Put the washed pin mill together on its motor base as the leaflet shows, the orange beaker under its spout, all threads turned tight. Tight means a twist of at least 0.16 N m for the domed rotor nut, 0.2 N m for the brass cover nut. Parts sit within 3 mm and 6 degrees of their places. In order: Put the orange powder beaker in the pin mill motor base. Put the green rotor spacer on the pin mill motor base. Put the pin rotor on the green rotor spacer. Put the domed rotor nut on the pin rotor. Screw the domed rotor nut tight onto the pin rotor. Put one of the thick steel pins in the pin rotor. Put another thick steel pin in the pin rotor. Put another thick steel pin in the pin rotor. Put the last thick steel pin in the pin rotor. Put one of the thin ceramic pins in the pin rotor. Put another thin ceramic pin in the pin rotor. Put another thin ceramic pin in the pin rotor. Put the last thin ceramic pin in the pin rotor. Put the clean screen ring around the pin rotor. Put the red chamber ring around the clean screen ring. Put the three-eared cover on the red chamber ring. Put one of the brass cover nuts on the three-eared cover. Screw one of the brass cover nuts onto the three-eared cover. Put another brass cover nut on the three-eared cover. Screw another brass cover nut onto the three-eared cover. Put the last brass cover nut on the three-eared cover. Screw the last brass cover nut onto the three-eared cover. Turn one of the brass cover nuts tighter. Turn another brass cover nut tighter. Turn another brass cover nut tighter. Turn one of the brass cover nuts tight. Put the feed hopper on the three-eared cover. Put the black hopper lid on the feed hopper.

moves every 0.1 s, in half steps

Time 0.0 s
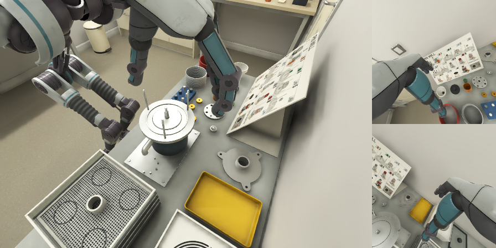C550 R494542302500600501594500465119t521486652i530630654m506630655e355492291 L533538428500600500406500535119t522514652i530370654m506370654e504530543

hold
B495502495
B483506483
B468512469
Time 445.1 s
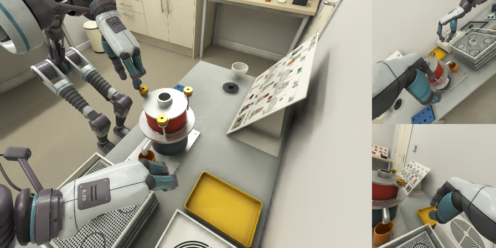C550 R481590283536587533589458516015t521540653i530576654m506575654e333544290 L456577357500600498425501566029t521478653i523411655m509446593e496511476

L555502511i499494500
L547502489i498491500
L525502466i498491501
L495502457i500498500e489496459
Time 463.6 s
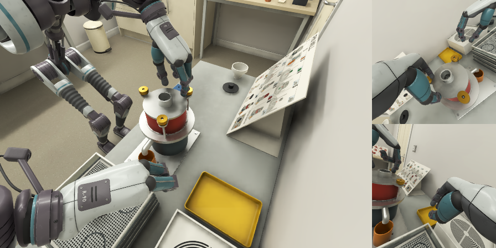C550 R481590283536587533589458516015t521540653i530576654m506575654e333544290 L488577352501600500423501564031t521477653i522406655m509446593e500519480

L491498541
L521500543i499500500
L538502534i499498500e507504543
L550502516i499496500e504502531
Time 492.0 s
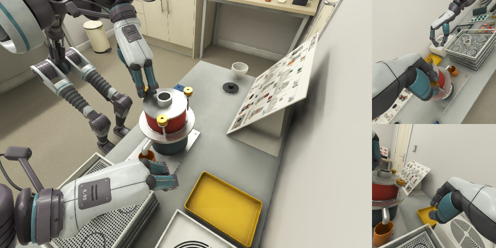C550 R482590283536587533589458516015t521540653i530576654m506575654e333544290 L466579349501600500441501581013t522460652i534427654m508425654e501524475

L501498497501562502500
L501498497499562503500
L502498499499562503500
L501498497499564503500
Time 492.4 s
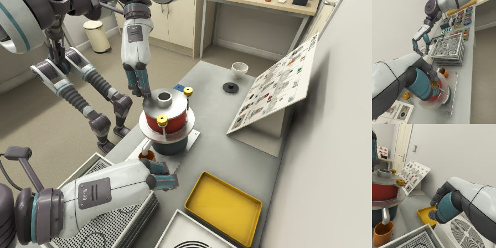C550 R482590284536587533589458516015t521540653i530576654m506575654e333544290 L466579350501600500488500599013t522460653i534427654m507425653e504533482

L501498497499562503500
L501498497499562503500
L501498497500562500500
L499498498500562500500m501514493
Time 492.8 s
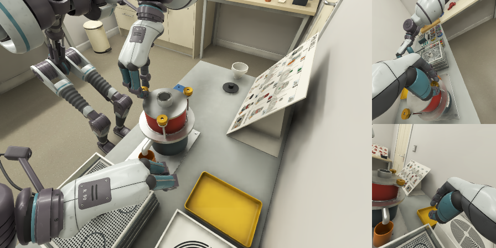C550 R482590284536588533589458516015t521540653i530576654m506575654e333544290 L466579350501600499528500596013t523460653i534427654m507426653e506543482

L498498496501562502500
L498498496501564502500
L499498498501564502500
L497498499503562501500
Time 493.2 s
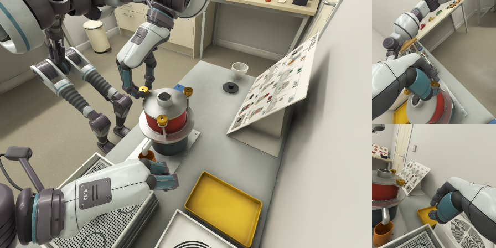C550 R482590283536588533589458516015t521540653i530576654m506575654e333544290 L467579350500600498571501570014t523460653i535427654m509425654e505552474

L497500497503562501500
L497498497503562501500
L497498497503548501500
L497498497502526499500
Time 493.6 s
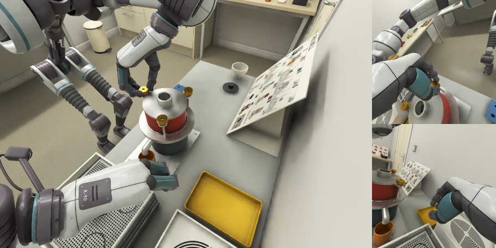C550 R482590283536588533589458516015t521540653i530576654m506575654e333544290 L467579349500600499592501540014t524460653i535427654m509425653e501556463

L496498500t500466486m499514494
hold
L497498499501500502500
Lt500471489i496515494m499513494
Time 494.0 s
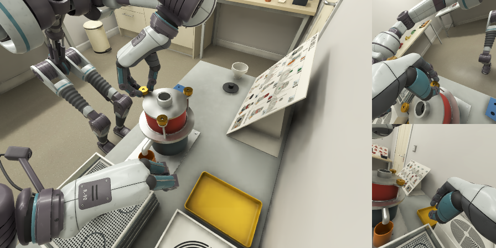C550 R482590283536587533589458516015t521540653i530576654m506575654e333544290 L467579350500600499592501538014t523460653i535427654m508425654e501557462

L497498497501498502500t500487496i498506498m500505498
L497498497502496499500t501500500i501500500m501500500
L497498497502494499500t500501500i500499500m501499500
L497500497500492500500e502494506
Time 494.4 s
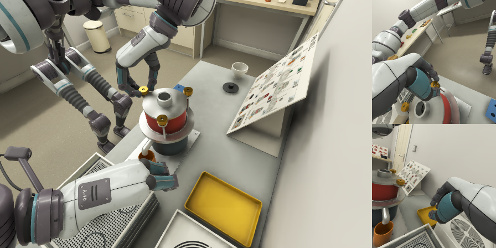C550 R481590283536587533589458516015t521540653i530576654m506575654e333544290 L466578349500600499592500540018t523463653i535426655m509424654e501556462

L497500499501492502500t500499500i499499500m500499500e503492507
L498500501501494502500t500500499i500498500m500497500
L498500501500494500500t500503499i500492500m500494500
L498500501500492500500t499507499i500489500m500491500
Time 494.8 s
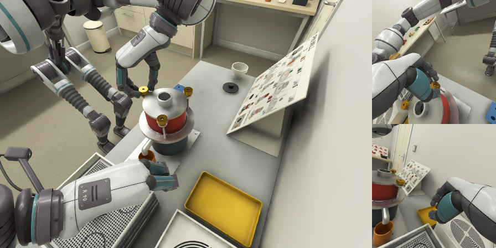C550 R482590283536587533589458516015t521540653i530576654m506575654e333544290 L466578349500600499589500546026t523466653i535420655m509419654e502555464

L500500500500492500500t499507500i499492500
L500500500500494500500t499504500
L500500500500494500500t499500501
L500500500500494500500
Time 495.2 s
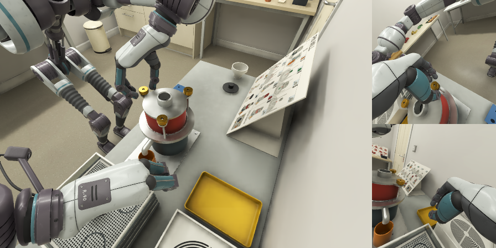C550 R481590283536587533589458516015t521540653i530576654m506575654e333544290 L466578349500600499587500550037t521471653i534414655m509414654e502555465

L500500500500496500500
hold
L500500500
hold
L500500500500498500500
L503500501500490500500
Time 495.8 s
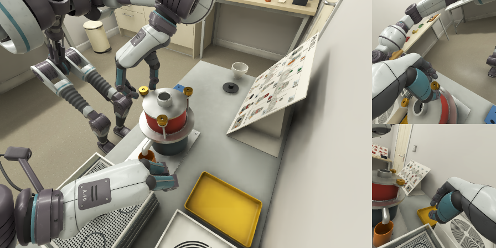C550 R481590283536587533589458516015t521540653i530576654m506575654e333544290 L466578349500600499586500551036t521470653i534414655m509414654e502555466

L505500502500478500500
L503500503500454500500
L501500502500432500500e514470559
L499498503500418500500
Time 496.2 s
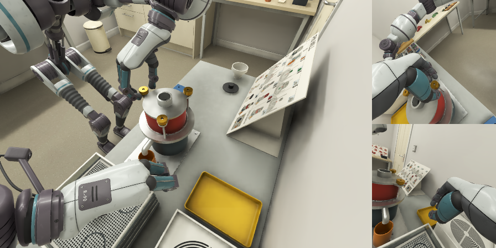C550 R482590283536587533589458516015t521540653i530576654m506575654e333544290 L467579349500600500566500575036t521470653i534414655m509414654e504552473

L498496501498416501500
L498500501498416501500e504446546
L500502500497418499500
L497500499497418499500
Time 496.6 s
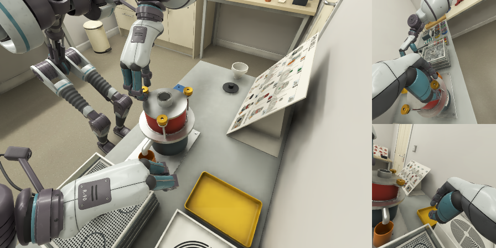C550 R482590283536587533589458516015t521540653i530576654m506575654e333544290 L467579350500600500511500599036t521470653i534414655m509414654e505541483

L497498499497418499500e490440498
L497498499499418498500
L497498499499416498500
L497502499499416498500e477450445
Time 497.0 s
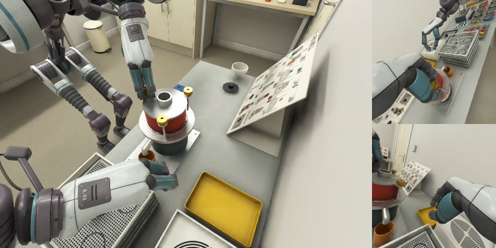C550 R481590284536587533589458516015t521540653i530576654m506575654e333544290 L466578350499600499453500588036t521470653i534414655m509414654e503530479

L499500498501416497500
L499500498502414499500
L501500497502414499500e462460416
L501502497504414498500
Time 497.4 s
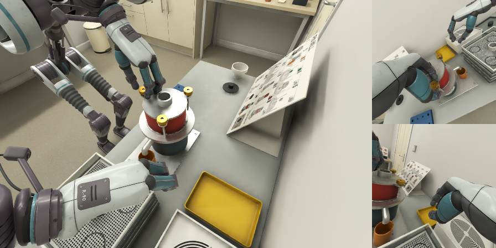C550 R481590283536587533589458516015t521540653i530576654m506575654e333544290 L466578349499600499415500552036t521470653i534414655m509414654e497522465

L499498498503414497500e450454413
L499500498503426497500e450448428
L499498498503442497500t500499500e458456446
L500500500502466499500t500495500i500504500m500503501e471470469
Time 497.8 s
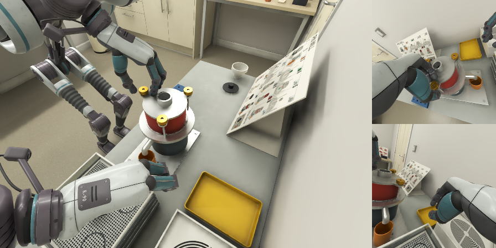C550 R481590283536587533589458516015t521540653i530576654m506575654e333544290 L466578349500600499400500494036t521470653i534414655m509414654e488514451

L501500502502488499500t500494500i500505500m500504501
L503498501502502499500t500495500i500505500m500505500
L501500502502506499500t500495500i500505500m500506500
L500500500500506500500t500495500i500505500m500506500
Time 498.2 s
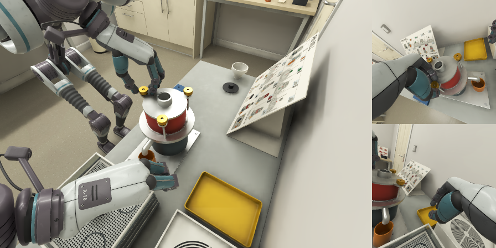C550 R482590283536587533589458516015t521540653i530576654m506575654e333544290 L466578349501600500400501490024t521465654i534420655m509419655e487512450

L500500500500506500500t500501500i500505500m500505500
L500500500500506500500i500505500
Lt500496499i500501500m500502499
Lt501481495i499507497m500508496
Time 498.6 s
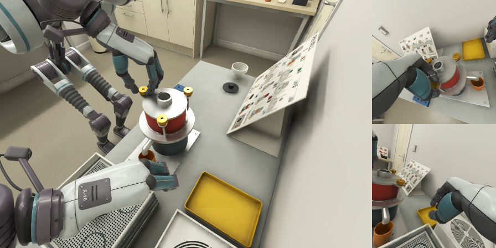C550 R482590283536587533589458516015t521540653i530576654m506575654e333544290 L467578349501600500400501494021t521465654i534424655m509423655e487512451

Lt503467489i497513495m499514494
L500500500t504461484i497518493m499518491
L500500500500508500500
L501500502500518500500t503466487i497516494m499517492
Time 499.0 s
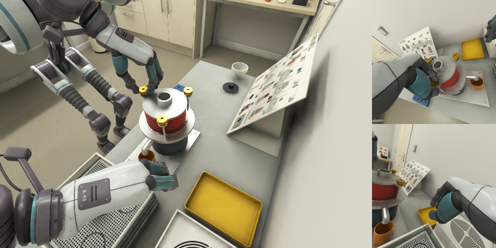C550 R481590283536587533589458516015t521540653i530576654m506575654e333544290 L466578349501600500400501496016t522461653i534425654m510424654e487512451

L503500501500534500500t503465486i497517494m498518492
L502500499500550500500t503463484i497518493
L500500500498560501500
L503500501498564501500i496516494
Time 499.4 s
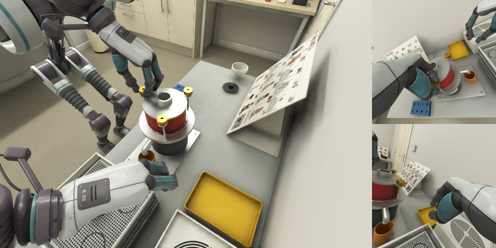C550 R481590283536587533589458516015t521540653i530576654m506575654e333544290 L466578349501600500404501528014t523460653i535427654m508424654e492514459

L503500501498564501500
L503500501500564500500
L502500499500562500500
L502500499501562502500t498464485
